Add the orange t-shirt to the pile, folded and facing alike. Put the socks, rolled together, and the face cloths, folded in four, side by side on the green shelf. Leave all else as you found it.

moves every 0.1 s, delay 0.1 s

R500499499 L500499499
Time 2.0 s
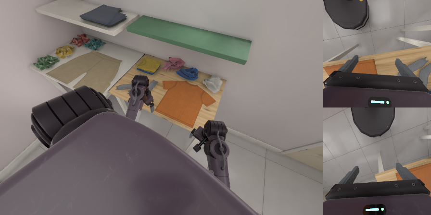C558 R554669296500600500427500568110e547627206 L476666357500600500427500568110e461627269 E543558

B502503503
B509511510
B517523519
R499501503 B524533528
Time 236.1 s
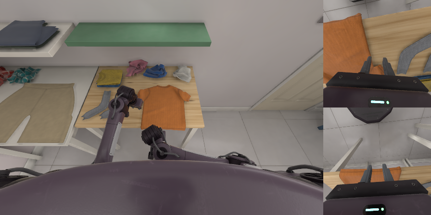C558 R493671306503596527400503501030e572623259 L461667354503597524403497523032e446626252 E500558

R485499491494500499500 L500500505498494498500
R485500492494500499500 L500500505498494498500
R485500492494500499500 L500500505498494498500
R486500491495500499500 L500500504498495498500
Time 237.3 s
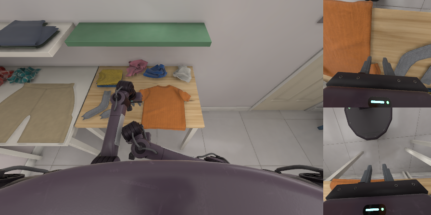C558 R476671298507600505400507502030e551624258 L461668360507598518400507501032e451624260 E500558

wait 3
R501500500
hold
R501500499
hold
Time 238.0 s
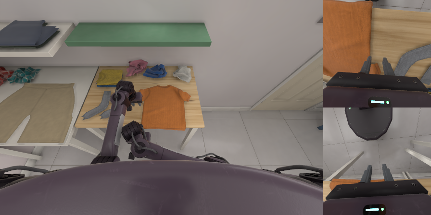C558 R476672298507600505400507501030e551624258 L461668360507598518400507502032e451624260 E500558

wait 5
Le498499506
hold
hold
L501499499
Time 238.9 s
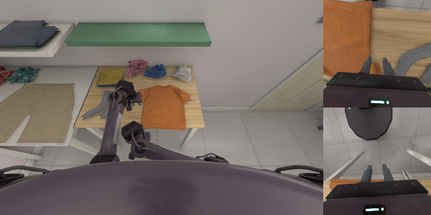C558 R476671298507600505400507501030e551624258 L461668360507598518400507502032e450624261 E500558

hold
hold
B503500500
B511501500
B522503499
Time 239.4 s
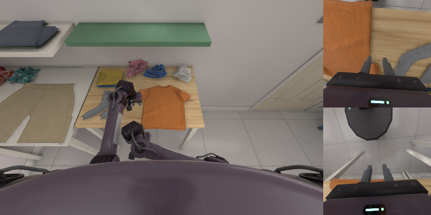C558 R476671298507600505400507501030e551624259 L461668360507598518400507502032e451624262 E500558

B533504498
B541504498
B544504498
B543504498
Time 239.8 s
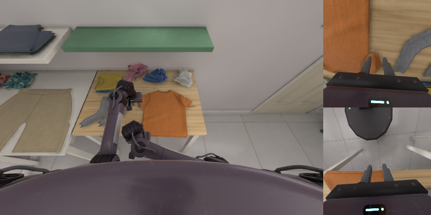C558 R476672298507600505400507501030e551624256 L461668361507598517400507502032e451624260 E500558

B539504498
B532503498
B522502498
B511501499
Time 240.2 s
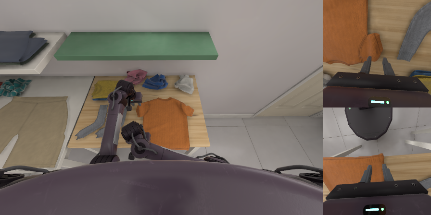C558 R476671297507600505400507501030e551624256 L461668359507598517400507502032e451624258 E500558

hold
hold
hold
hold
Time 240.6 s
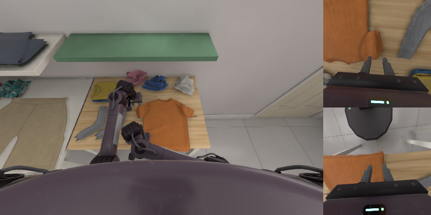C558 R476671298507600505400507501030e551624259 L461668360507598518400507502032e451624261 E500558

hold
hold
hold
hold
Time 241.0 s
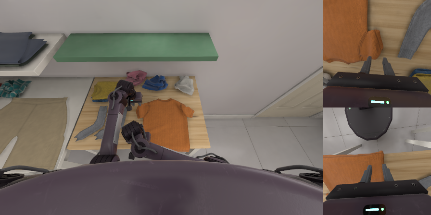C558 R476671298507600505400507501030e551624258 L461668360507598517400507502032e451624261 E500558

hold
R500501498499500502500 L501504500499500500505
R499504497498500503500 L501510501498500499500
R498507496497499504500 L501514501498500499500
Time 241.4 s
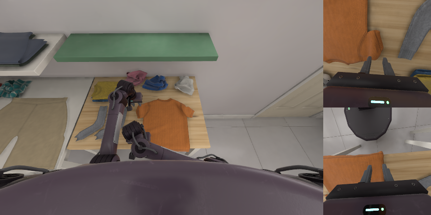C558 R476672298505600504400505501030e551625257 L461670360507598516400507502032e450624262 E500558

R499510496497499505500 L501516501498499499500
R499514496498500503500 L501517500498499499500
R499515497499500500500 L501516500497500499500
R498515498500500499500 L501514501497500499500
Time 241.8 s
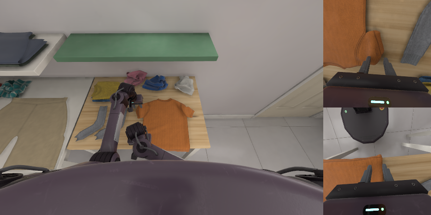C558 R475677296501600500400501500030e549626250 L462677361509599513400509501037e450623264 E500558

R498513499 L501511501
R500507499 L501506500
L501501499500500500500
hold
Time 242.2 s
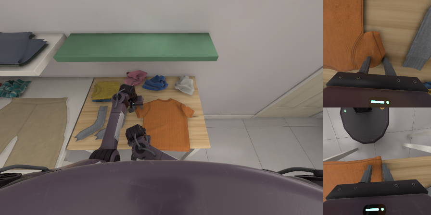C558 R475682296502600500400502500030e547626248 L462682361510599511401510500037e450622266 E500558

hold
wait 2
L501498499
L502498500
hold
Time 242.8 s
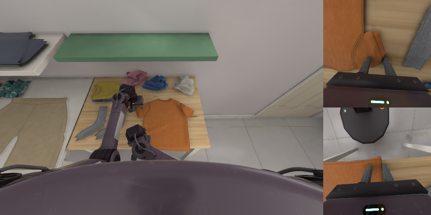C558 R474682296502600500400502500030e547626248 L462681362510599511401510500037e450622266 E500558

hold
hold
R500501499
R501502499 L501501499
R501502499 L501503499
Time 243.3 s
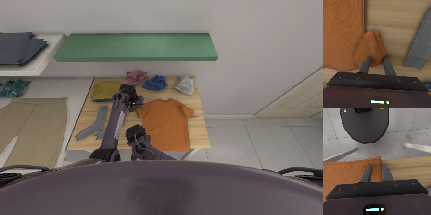C558 R474682296502600500400502500030e547626248 L462681362510599511401510500037e450622266 E500558

R501503499 L501503500
L501504500
R501502499
hold
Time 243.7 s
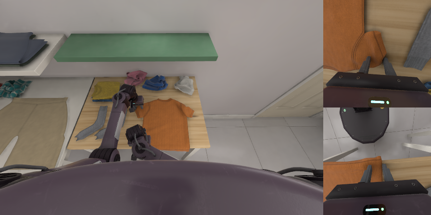C558 R474682297502600501400502500030e546626249 L462682362509599510400510500037e449622268 E500558

hold
R501502499500500500495 L500504500500500499496
L500503500
hold
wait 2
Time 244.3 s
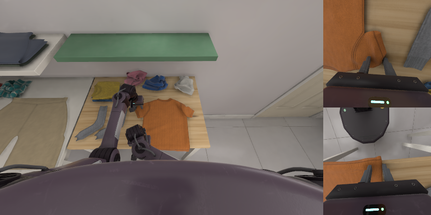C558 R474682297502600501400502500030e546626249 L462682362510599510400510500037e449622268 E500558

R501501499 L501502499
R501502499500500500495 L501502499501500499495
hold
R500501499500500500495 L502503499500500499496
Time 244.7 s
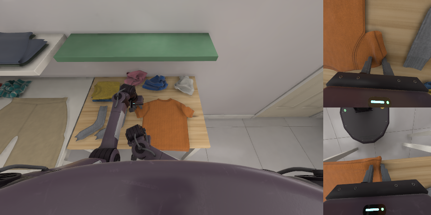C558 R474682296502600501400502500021e547626249 L462682362510599510400510500029e450622267 E500558

hold
R501502499500500500496 L502502499500501499495
R501502499
R501502499500500501496 L502502499500500500496
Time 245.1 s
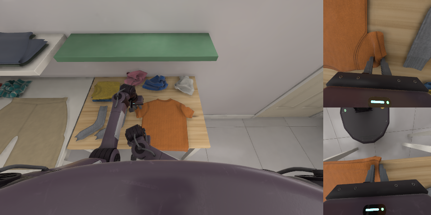C558 R474682296502600501400502500013e547626249 L462682362510599510401510500021e450622267 E500558

L502503499
R501502499499500500497 L501502499501500500495
hold
R501502499500500500500 L501503499500500499496
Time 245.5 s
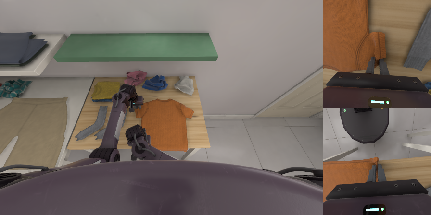C558 R474682296502600500400502500005e546626249 L462682362510599510400510500012e450622267 E500558

hold
hold
R501502499500500500490
L501502499
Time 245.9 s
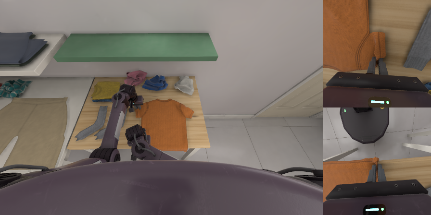C558 R474682296502600500400502500005e546626249 L462682362511599510401511500008e450622267 E500558

hold
L501503499500500500497
hold
R501503499 L501502499
hold
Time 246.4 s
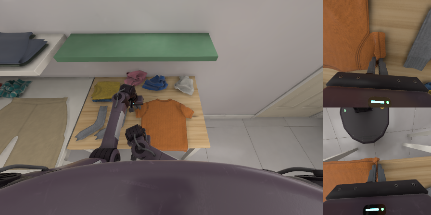C558 R474682296502600500400502500004e546626249 L462682362510599510401511500005e450622268 E500558

R501502499 L500503499
hold
L500502499500500500490
hold
R501503499
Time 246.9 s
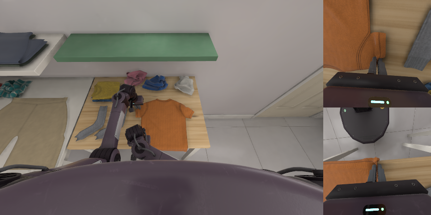C558 R474682296502600500400502500004e546626249 L462682362511599510401511500004e450622268 E500558

hold
R501502499
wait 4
Re504501495
hold
hold
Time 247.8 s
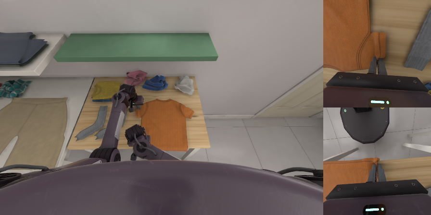C558 R474682296502600500400502500004e547626249 L462682362511599510401511500004e450622267 E500558

R501500499500500502500e505502493 L500499498501500501500
R502499499500500503500e507502491 L501494498502500502500
R503496499501500504500 L502490499503500503500
R502494499501500504500 L502487499503500502500
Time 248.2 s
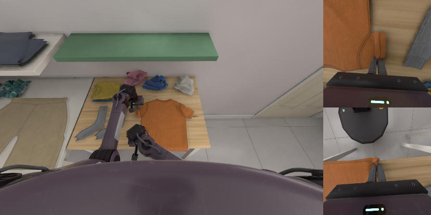C558 R474682296499600500400499500004e549626246 L462681362509599512400509500004e450622266 E500558

R502494499501500505500 L504486498503500502500
R502494499501500506500 L506485498504500503500
R503494499501500506500 L507486499504499503500
R504493499502500506500 L508486499504499503500
